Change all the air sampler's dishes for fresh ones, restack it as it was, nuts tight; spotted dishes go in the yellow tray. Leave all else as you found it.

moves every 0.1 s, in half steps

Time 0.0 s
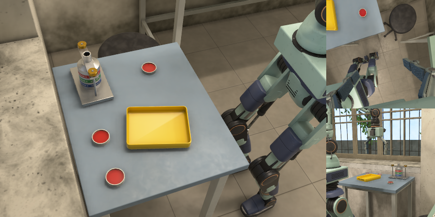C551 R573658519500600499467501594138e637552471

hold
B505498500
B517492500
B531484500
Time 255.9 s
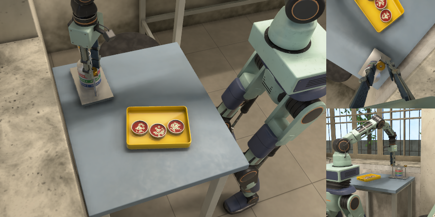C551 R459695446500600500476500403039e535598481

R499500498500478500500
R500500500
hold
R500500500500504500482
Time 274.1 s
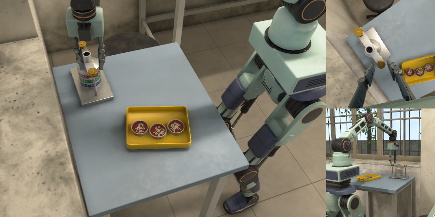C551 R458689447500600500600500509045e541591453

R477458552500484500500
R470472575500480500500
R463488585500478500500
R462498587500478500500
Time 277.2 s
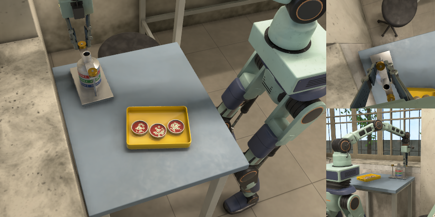C551 R446696477500600500593500536029e531605470

hold
hold
hold
R500498500500514500500
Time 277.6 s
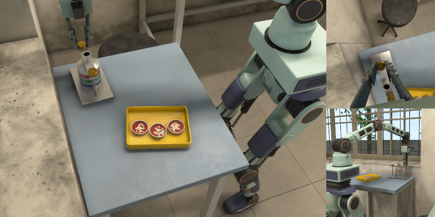C551 R446696477500600500593500536029e531605470

R500498500500526500500
R500498500500534500500
R500498500500534500500
R500498500500522500500
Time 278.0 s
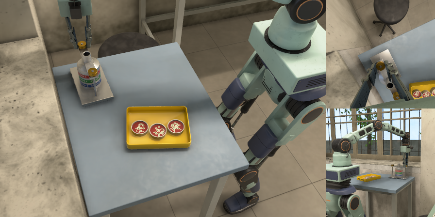C551 R446696477500600500599500516029e530606469

hold
hold
hold
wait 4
R501498502501510502500
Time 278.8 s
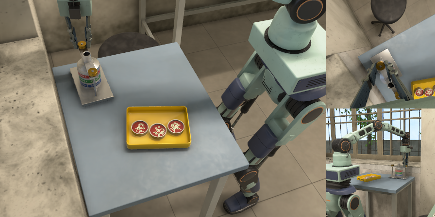C551 R446696477501600500599499513029e530606469

R501498502501520502500
R500498500500524500500
R500498500500524500500
R500498500500514500500
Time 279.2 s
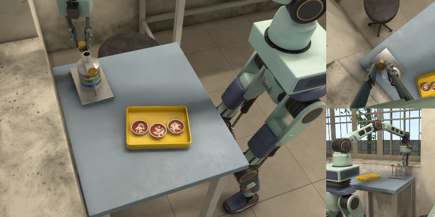C551 R446696477500600500600500497028e531605468

hold
hold
R500498500498502501517
hold
hold
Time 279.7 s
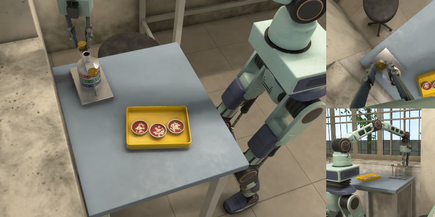C551 R446696477500600500600500496038e531605468

hold
hold
hold
R500492500
R500478500
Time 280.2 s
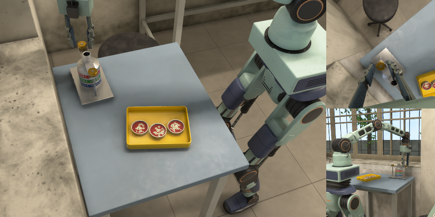C551 R446696477500600500600500495045e531605468

R500456500
R503436500
R508418501502500499540
R517406498502500499540
